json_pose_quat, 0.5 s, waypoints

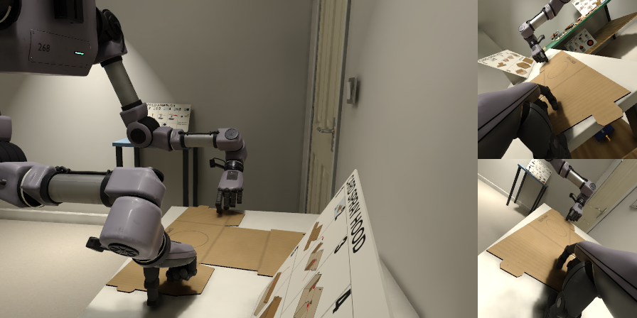R 453 -218 0, 1 12 -99, 9 99 12, 28, tips 17 17 108, 24 76 110, 5 43 75, -11 40 66, -27 38 60. L 450 224 0, 1 -12 -99, -9 99 -12, 28, tips 16 -17 108, 24 -76 110, 5 -44 74, -11 -40 66, -27 -38 60. Base. Camera 707 -772 385, -21 96 -20, 98 22 3
{"right": {"position": [0.453, -0.218, 0.000], "rotation": [0.005, 0.044, 0.997, 0.060], "gripper": 0.028, "thumb": [0.017, 0.017, 0.108], "index": [0.024, 0.076, 0.110], "middle": [0.005, 0.043, 0.075], "ring": [-0.011, 0.040, 0.066], "little": [-0.027, 0.038, 0.060]}, "left": {"position": [0.450, 0.224, 0.000], "rotation": [0.005, -0.045, 0.997, -0.061], "gripper": 0.028, "thumb": [0.016, -0.017, 0.108], "index": [0.024, -0.076, 0.110], "middle": [0.005, -0.044, 0.074], "ring": [-0.011, -0.040, 0.066], "little": [-0.027, -0.038, 0.060]}, "base": [0.000, 0.000, 0.000]}

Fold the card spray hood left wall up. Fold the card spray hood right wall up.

{"right": {"position": [0.450, -0.207, 0.000], "rotation": [0.003, 0.047, 0.996, 0.069], "thumb": [0.014, 0.017, 0.109], "index": [0.024, 0.076, 0.109], "middle": [0.005, 0.043, 0.074], "ring": [-0.011, 0.040, 0.067], "little": [-0.027, 0.037, 0.059]}, "left": {"position": [0.448, 0.214, 0.000], "rotation": [0.004, -0.045, 0.997, -0.069], "thumb": [0.013, -0.017, 0.110], "little": [-0.027, -0.037, 0.059]}}
